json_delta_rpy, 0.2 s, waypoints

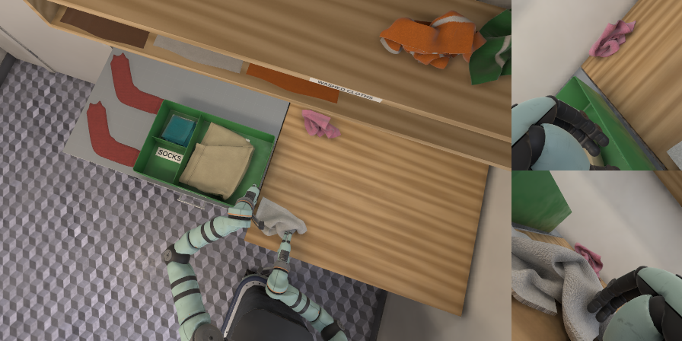R 478 100 806, 53 3 -85, 85 5 53, 33, tips 13 17 104, 17 62 105, 3 62 105. L 574 281 933, 0 0 -100, -100 -5 0, 21, tips 12 -23 105, 18 -57 106, 4 -56 106. Base. Camera 452 220 2073, 19 8 -98, 38 -93 0

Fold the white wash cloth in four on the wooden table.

{"right": {"position": {"x": 3.2, "y": 0.7, "z": 3.4}, "rotation": {"roll": 0.1, "pitch": 0.0, "yaw": 0.0}, "thumb": {"thumb_x": 0.1, "thumb_y": -0.3, "thumb_z": 0.0}, "index": {"index_x": 0.3, "index_y": -0.6, "index_z": -0.3}, "middle": {"middle_x": 0.0, "middle_y": -0.1, "middle_z": 0.0}}, "left": {"position": {"x": 0.0, "y": -0.1, "z": -0.2}, "grip": 0.27, "thumb": {"thumb_x": 0.1, "thumb_y": 0.1, "thumb_z": 0.0}, "index": {"index_x": 0.0, "index_y": 0.2, "index_z": 0.0}}}
